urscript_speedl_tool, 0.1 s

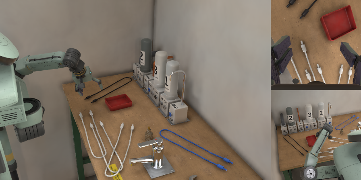R -222 805 1362, 25 89 37, 96 -27 0, 97. Base. Camera 949, 0 51 86, 100 -1 0

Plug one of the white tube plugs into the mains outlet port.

speedl(in_tool([-0.112, -0.149, 0.071, 0.50, -0.25, -0.40]), a=5)
rq_move(133)
set_base([0.000, 0.000, 0.00])
